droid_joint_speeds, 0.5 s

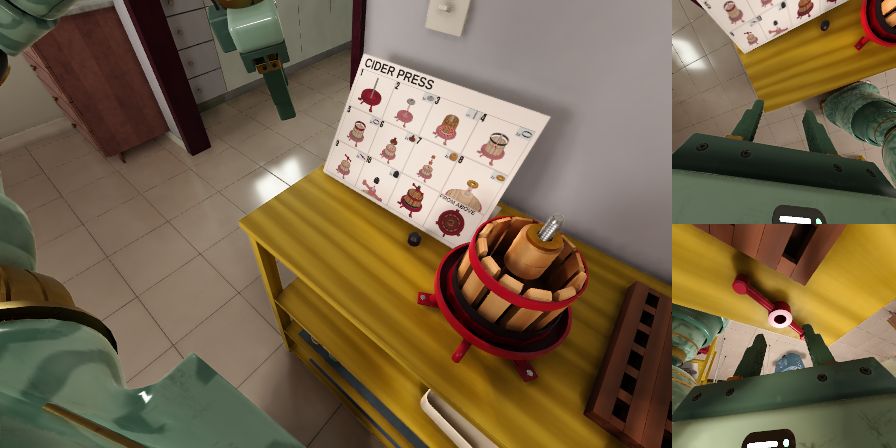R joints 91 59 -104 117 -130 113 -10, 351 -309 860, -32 -19 -93, 53 -85 -1, 52. L joints 117 69 -80 117 -127 125 -39, 446 328 1130, 25 -1 -97, -67 -72 -17, 56. Torso joints 298. Base. Camera 147 43 1331, 55 37 -75, 55 -83 0

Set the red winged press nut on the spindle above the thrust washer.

[-0.12, -0.05, 0.00, -0.08, -0.02, -0.11, 0.07, 0.53, 0.00, 0.00, 0.00, 0.00, 0.00, 0.00, 0.00, 0.49, 0.000, 0.000, 0.000, 0.000]
